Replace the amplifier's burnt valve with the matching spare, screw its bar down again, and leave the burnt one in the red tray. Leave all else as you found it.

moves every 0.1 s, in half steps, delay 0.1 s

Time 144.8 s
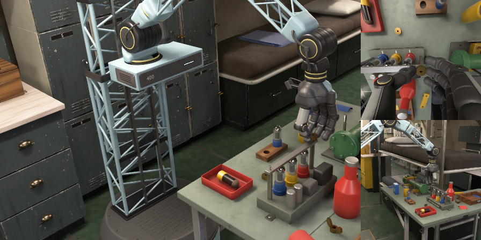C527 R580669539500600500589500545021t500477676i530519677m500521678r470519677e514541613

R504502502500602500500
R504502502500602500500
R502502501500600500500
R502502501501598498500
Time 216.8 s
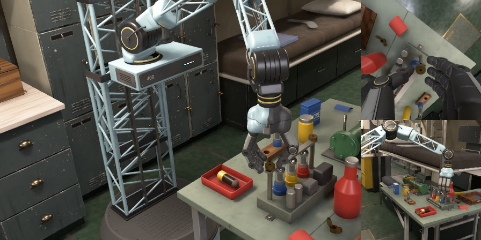C527 R541668504500600500401500514033t500470676i530523677m500526678r470523677e526557611

R500498500500406500500i500503501
R500500500500408500500e476482490
R498498499498406499500r500501500
R500500500500404500500
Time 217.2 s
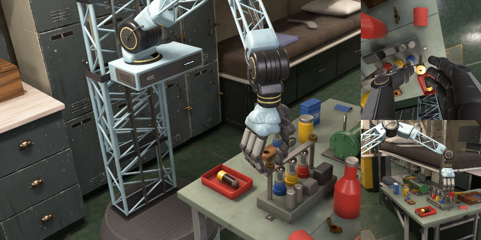C527 R542668504500600500414500449032t500471676i530526678m500526678r470526678e521553609

R498500499500404500500
R498498499500404500500r500501500
R499500502498402499500
R499500502498402499500e473486488
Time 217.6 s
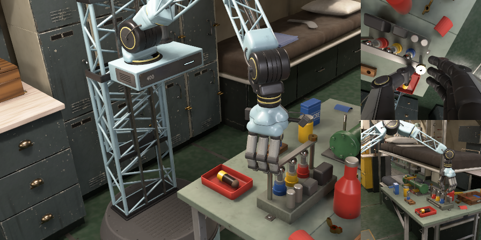C527 R541668504500600500458500409032t500471676i530526678m500526678r470526678e516550606

R500498500500404500500
R500498500500404500500
R500500500500404500500
R497500501500404500500
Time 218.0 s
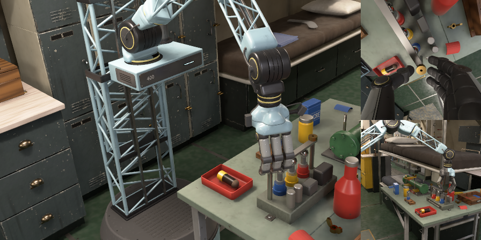C527 R541668504500600500534500406032t500471676i530526678m500526678r470527678e508547602

R500498500500404500500
R500498500498402499500
R498500499498402499500
R500500500500400500500
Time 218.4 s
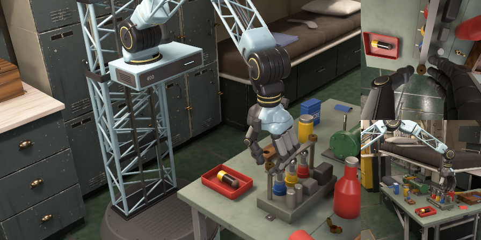C527 R541668504500600500586500449032t500471676i530526678m500526678r470527678e501545599

R503500499499400502500
R502500501500400500500e473498486
R499500502500400500500
R498500499500400500500
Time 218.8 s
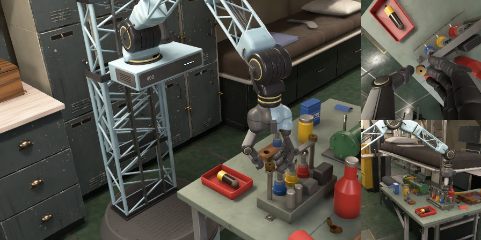C527 R542668504500600500598500518032t500471676i530526678m500526678r470527678e495544595

R500500500500398500500
R500500500500398500500
R500502500500400500500
R500504500500404500500
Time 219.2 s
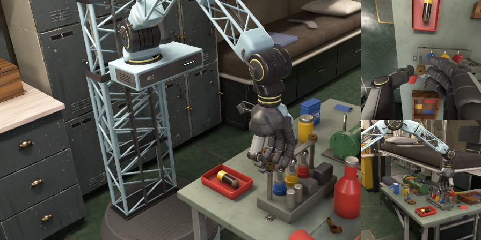C527 R542668504500600500568500573032t500471676i530526678m500526678r470527678e489544592

R500504500500436500500
R499502502500472500500
hold
hold
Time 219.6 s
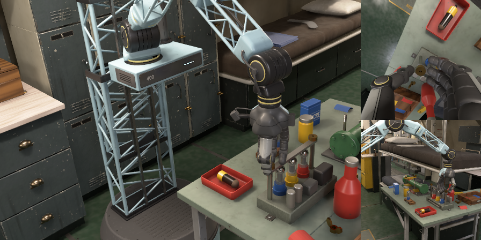C527 R542669505500600500536500593032t500471676i530526678m500526678r470527678e485545589

R500500500500504500500t500502500i500499500m500498500r500499500
R502500501500506500500t500505500i500495500m500494500r500496500
R502500501500506500500t500505500
R500500500500512500500t500504500i500496500r500496500
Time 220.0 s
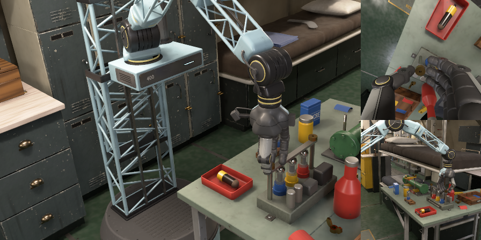C527 R542669505500600500539500592025t500474676i530522678m500522678r470524678e485545590

R500500500500544500500t500502499i500500499m500499499r500501500
R500500500500578500500t500504499i500500499m500498499r500500499
R502500501500596500500t500507497i500498499m500497498r500498499
R500500500500600500500m500496499
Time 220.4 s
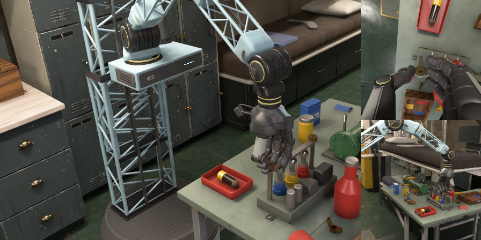C527 R542669504500600500569500572023t500476676i530521677m500522678r470523677e488545591

R500498500500598500500t500507498i500497500m500495499e538498522
R502498501500598500500
R502498501500598500500r500499500
R500498500500598500500m500494498r500498500
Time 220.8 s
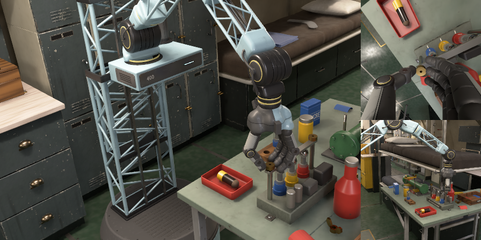C527 R542669504500600500600500501022t500477675i530518677m500522678r470521677e496545596

R500500500500598500500i500499500
R500500500500598500500t500506498m500493498
R500498500500598500500
R500498500500598500500t500507498
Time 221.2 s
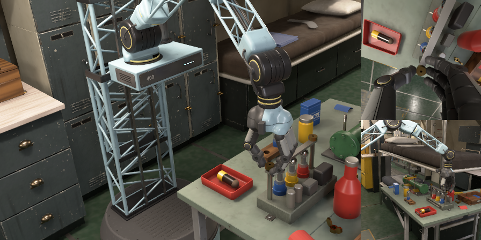C527 R542669504500600500577500437022t500477675i530518677m500522678r470519677e503546599

R500500500500598500500e539510521
R500500500500598500500
R498498499500598500500
R498498499500598500500t500505498m500494498
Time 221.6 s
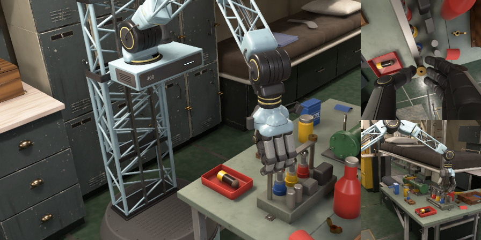C527 R542669504500600500519500402022t500478675i530518677m500522678r470519677e510547603

R497500501500598500500
R497500501502598501500t500504499
R496500500503598499500m500493498
R498500499501596498500e535518516
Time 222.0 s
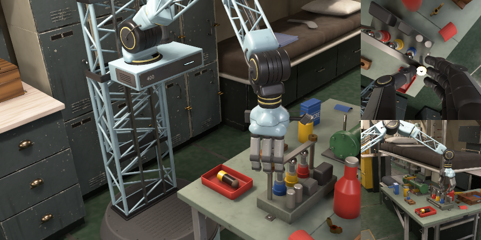C527 R542669504500600500451500413022t500478676i530518677m500522678r470519677e516550606

R497500501500596500500
R499500502502594501500i500501500r500501500
R497500501502594501500t500503499m500495499
R497500501500594500500
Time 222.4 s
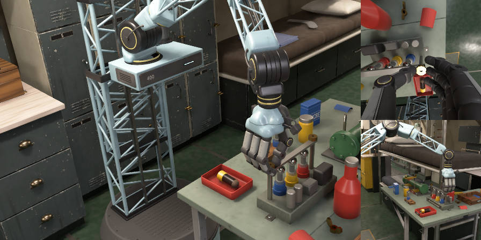C527 R542669504500600500407501463022t500477676i530518677m500522678r470520677e522554609

R499500502500594500500
R499500502502594501500t500505498m500495498
R499502502502594501500m500494498e531528514
R499502502502594501500t500506498i500499500
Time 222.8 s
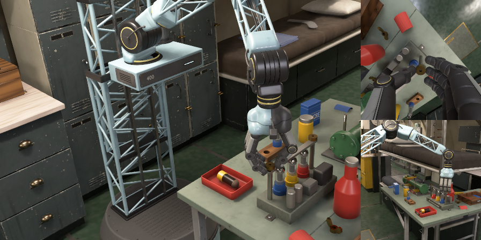C527 R541669504500600500404500528022t500476676i530518677m500521678r470520677e528558612

R499500502500594500500t500507498r500499500
R499500502500594500500t500508498m500494498
R499500502500594500500i500499500
R499500502502592501500r500499500e523528508
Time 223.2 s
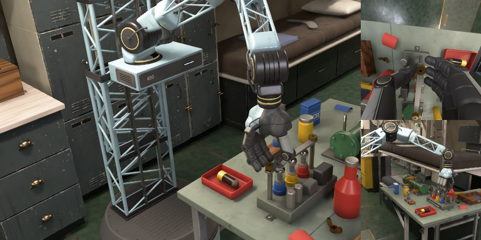C527 R542669504500600500443500582021t500477676i530517677m500521678r470519677e533563614

R499502502502580501500t500506498m500495498
R499502502500548500500t500505498i500501500r500501500
Rt500504499m500496499
hold
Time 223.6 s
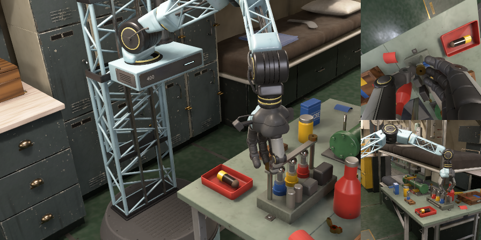C527 R541669504500600499477501597022t500476676i530518677m500521678r470520677e535566615

R499500502t500505498m500495499
Rt500504499m500497499
R499500502502496501500t500501500m500499500
R499498502500484500500t500499500m500501500
R499498502500452500500i500501500r500501500
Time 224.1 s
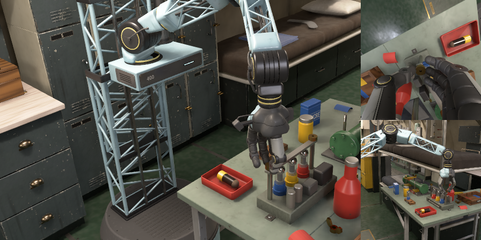C527 R541669504500600500473500596023t500475676i530518677m500522679r470520677e535566615

R499496502500424500500t500499500i500502500m500501500r500502500e483480493
R500496500500408500500t500499500i500502500m500502500
R500498500500406500500t500497500i500504500m500504500r500504500
R500498500500406500500t500497499r500503500
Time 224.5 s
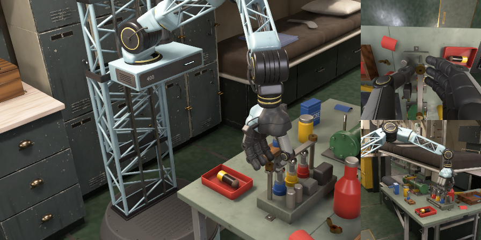C527 R541668504500600500429500571027t500473676i530520677m500523678r470522677e532563614

R498498499500408500500r500501500e480480491
R498498499498408499500i500503501m500502500r500501501
R499500502498406499500i500503501r500502501
R500500500500406500500i500503501
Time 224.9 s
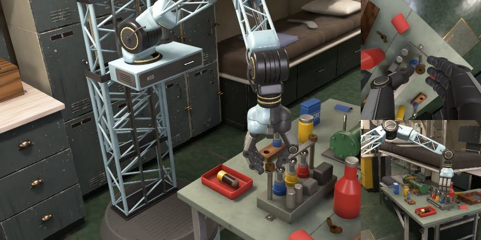C527 R541668504500600500401500512032t500471676i530524678m500526678r470525678e528558612

R498498499500406500500i500502500
R500500500500406500500r500501500
R500498500498404499500i500501500
R500500500500402500500e474484489
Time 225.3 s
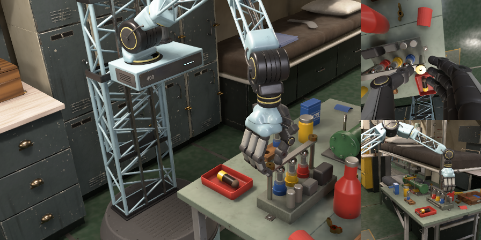C527 R541668504500600500415500448033t500471676i530526678m500527679r470526678e521553609

R500498500500402500500
R500498500500404500500
R500498500498404499500
R500500500500404500500
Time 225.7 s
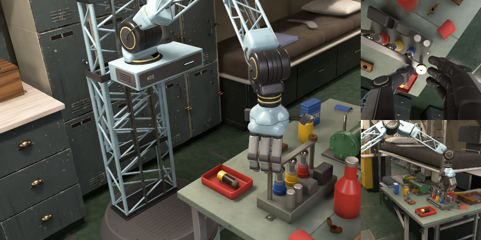C527 R541668504500600500468500405033t500471676i530526678m500527679r470526678e516550606

R502500501500402500500
R500500500500402500500
R499500502500404500500
R500498500500404500500e473492488
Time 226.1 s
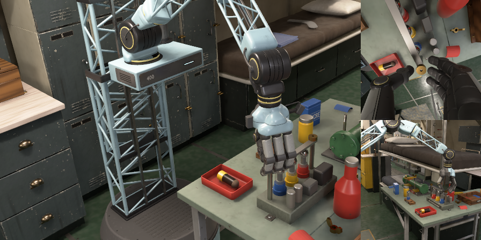C527 R542668504500600500544500410033t500471676i530526678m500527679r470526678e507546602

R500500500500404500500
R500500500500402500500
R500500500500402500500
R498500499500404500500
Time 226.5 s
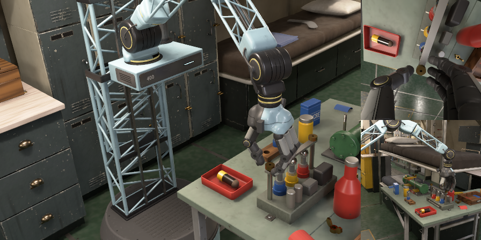C527 R542668504500600500591500460033t500471676i530526678m500527679r470526678e501545598

R500500500500404500500
R500500500500402500500
R499498502500402500500
R499500502500404500500
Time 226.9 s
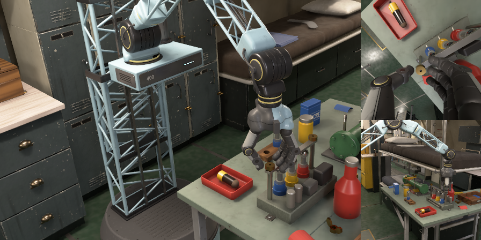C527 R542668504500600500598500519033t500471676i530526678m500527679r470526678e496544595

R500502500500404500500
R500504500500404500500e473502483
R500504500500430500500
R500502500500468500500
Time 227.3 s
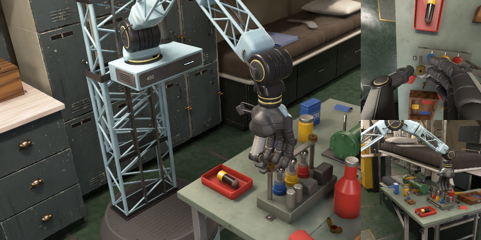C527 R542669504499600500562500579033t500471676i530526678m500527679r470526678e488545591

hold
hold
R499500502501504498500i500499500m500498499
Rt500503500i500496500m500495499r500496500
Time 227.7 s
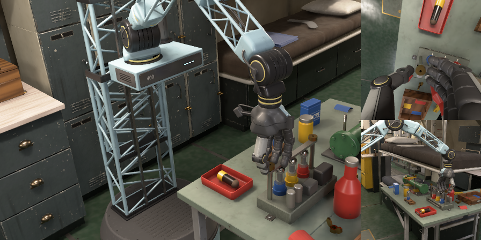C527 R542669504500600500560500580033t500471676i530526678m500527678r470526678e488545591

R500500500500506500500t500504500i500495500m500495500
R500500500500512500500t500504500m500496500r500495500
R500500500500544500500t500504500m500497500
R500500500500576500500t500501500m500499500r500501500
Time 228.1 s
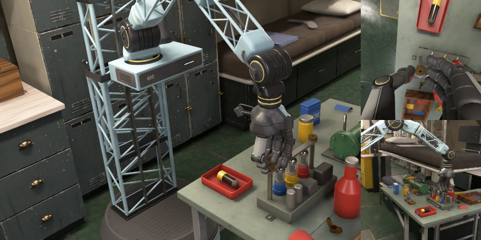C527 R542669504500600501570500571025t500474676i530521678m500522678r470521678e489545592

R502498501500594500500t500503499i500499499m500498499r500500499
R500500500500598500500t500505498i500497499m500497499r500498499
R500500500500600500500t500506498m500497499
R500500500500600500500i500497499m500496499r500497499e540504523
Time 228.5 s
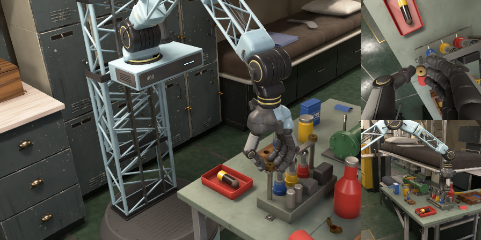C527 R542669505500600500599500510022t500477675i530519677m500522678r470520677e495544595

R500498500500600500500i500498500m500495499r500498500
R500498500500600500500
R500500500500600500500t500505499i500499500r500499500
R500500500500598500500i500499500m500494498r500499500
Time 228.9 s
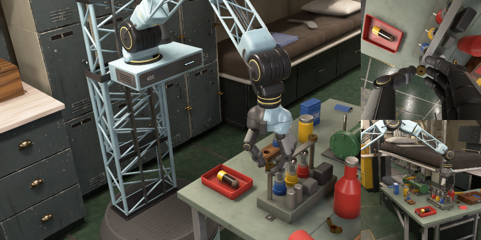C527 R542669504500600500582500443022t500477675i530517677m500522678r470519677e503545599

R500500500502598501500
R498500499502600501500i500499500m500493498r500499500
R498500499500600500500i500499500r500499500
R497500501500600500500e537512520
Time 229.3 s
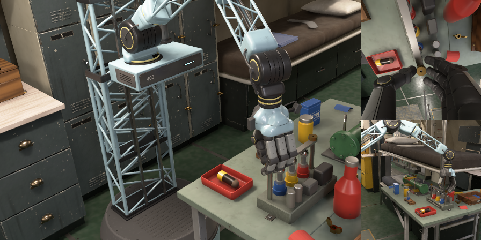C527 R542669504500600500525500403021t500478675i530516677m500522678r470518677e509547603

R497500501500600500500
R498500499500598500500
R496500500500596500500t500503499
R496500500500596500500
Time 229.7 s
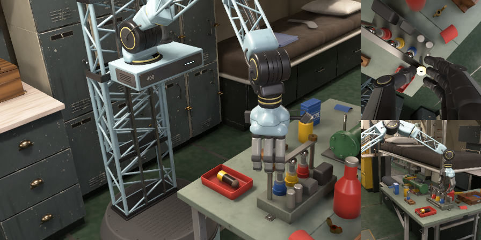C527 R542669504500600500457500410021t500478675i530516677m500522678r470517677e516550606

R497502501502596501500m500494498
R497502501502596501500t500503499
R497502501500594500500e533522515
R499500502500594500500t500504499
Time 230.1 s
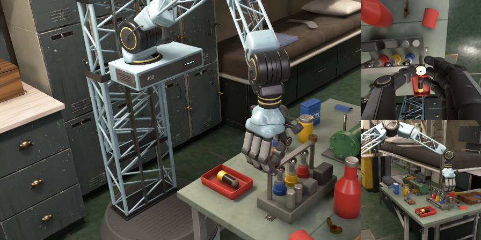C527 R541669504500600500410500457022t500476675i530516677m500521678r470517677e522554609

R499502502500596500500t500506499m500494499
R499502502500596500500t500506498
R499502502500594500500
R499502502503566499500t500505498m500495498
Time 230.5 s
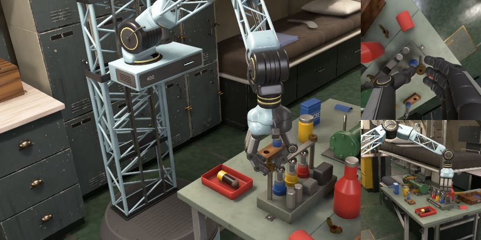C527 R541669504500600499403500523021t500477675i530516677m500521678r470517677e528558612

Rt500504499i500501500e512512504
R497502501500504500500r500501500
R499502502m500495499
R499500502500502500500t500505498r500500501
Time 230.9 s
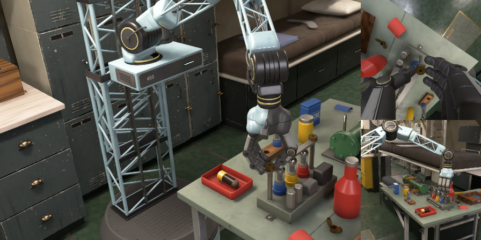C527 R541669504500600500406500535022t500476676i530517677m500521678r470518677e529559612

R500500500502530501500t500506498i500499500r500499500
R500502500502564501500
R500502500500586500500
R499500502500592500500t500505499
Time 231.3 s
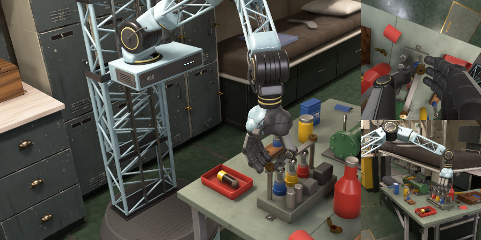C527 R542669504500600500420500560021t500476675i530516677m500521678r470517677e531561613

R499502502500592500500t500504499r500501500
R499502502500576500500t500504499i500501500
R499502502500542500500m500496498e513516505
Rt500503499
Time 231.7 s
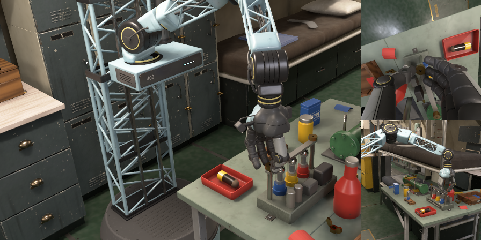C527 R541669504500600499468500595022t500476676i530517677m500521678r470518677e535565615

Rt500504499m500496499
Rt500505499m500495499
R499500502t500503499m500497499
R499500502500496500500t500501500m500500499
R500498500500478500500t500499500m500501500
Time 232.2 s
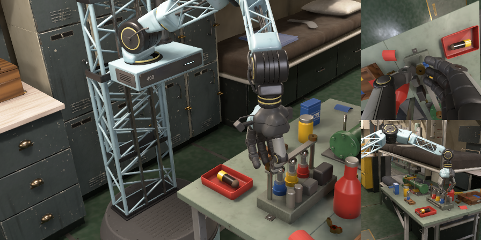C527 R541669504500600499468500595023t500475676i530517677m500521678r470518677e535566615

R500498500500444500500i500501500m500501500r500501500
R500496500500418500500t500499500i500502500m500501500r500502500
R498496499500408500500t500499500i500502500m500502500r500503500
R498496499500406500500t500496500i500504500m500504500r500504500e479478489
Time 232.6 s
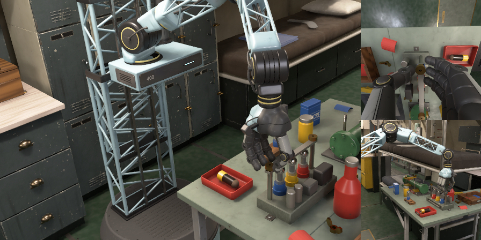C527 R541668504500600500432500574025t500474676i530518677m500522678r470519677e533563614

R498500499500406500500t500496500
R498500499500406500500i500503500r500503500
R498498499500406500500t500500499i500505501r500503501
R500498500498406499500t500501500r500503501
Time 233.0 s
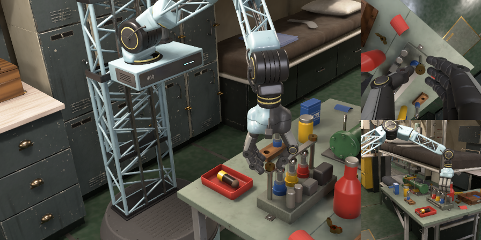C527 R541668504500600500400500507032t500471676i530523677m500526678r470523677e526557611

R500498500498406499500i500504501r500503501
R499500502500406500500e476484490
R498498499500406500500
R502500501500406500500
